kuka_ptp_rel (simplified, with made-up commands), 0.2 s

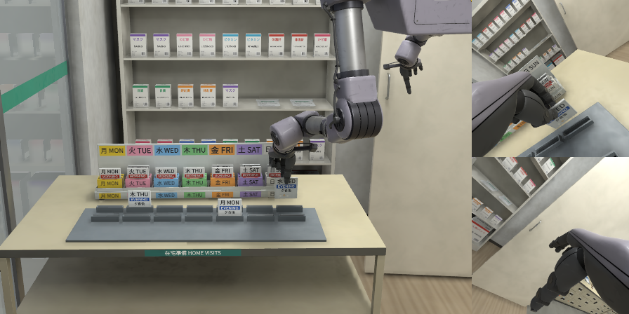R joints 65 13 7 124 25 -123, 767 -443 307, 25 -39 -89, 82 -40 41, 96, tips 15 -12 123, 26 105 124, 5 106 125, -16 106 122, -40 102 103. L joints -22 -2 102 19 -38 -30, 350 216 112, 14 -5 -99, -94 30 -14, 0, tips 15 -40 124, 21 -56 125, 5 -55 125, -11 -40 63, -27 -37 57. Torso joints 805. Base. Camera -1211 823 700, 92 -26 -30, -27 -96 0

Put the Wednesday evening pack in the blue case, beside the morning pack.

R: PTP_REL {A1 0.15, A2 0.02, A3 -0.32, A4 -0.31, A5 -0.10, A6 0.28}
L: PTP_REL {A1 4.33, A2 4.98, A3 1.98, A4 4.80, A5 -6.88, A6 -0.46}
L: GRIP(0.0)
L: SET_index({index_x -0.5, index_y 1.2, index_z 0.1})
L: SET_middle({middle_x 0.0, middle_y 1.2, middle_z 0.3})
L: SET_ring({ring_x 0.0, ring_y 0.0, ring_z -1.8})
L: SET_little({little_x -0.1, little_y 0.0, little_z -1.3})
